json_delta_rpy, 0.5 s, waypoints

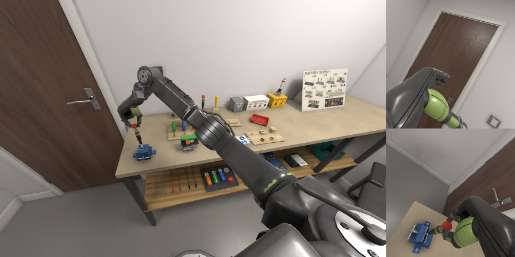R 611 15 1048, 1 1 -100, 34 94 1, 9, tips 16 29 124, 16 61 126, 7 45 63, -10 42 56, -22 42 51. L 413 274 1334, 78 -61 -16, -62 -68 -40, 96, tips 15 12 123, 21 -106 124, 4 -106 125, -13 -107 122, -28 -104 102. Base. Head -25 39. Camera 101 -33 1388, 70 -32 -63, -42 -91 0

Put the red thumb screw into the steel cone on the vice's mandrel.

{"right": {"position": {"x": 0.0, "y": 0.0, "z": -12.0}, "grip": 0.00, "thumb": {"thumb_x": 2.0, "thumb_y": 17.1, "thumb_z": -5.1}, "index": {"index_x": 2.4, "index_y": -16.8, "index_z": -6.6}, "middle": {"middle_x": 0.0, "middle_y": -0.5, "middle_z": 0.3}, "ring": {"ring_x": -0.2, "ring_y": 0.3, "ring_z": -0.1}, "little": {"little_x": 0.9, "little_y": -1.3, "little_z": 1.2}}, "left": {"position": {"x": 0.3, "y": -0.4, "z": 0.1}, "rotation": {"roll": 0.1, "pitch": -0.1, "yaw": 0.0}}}
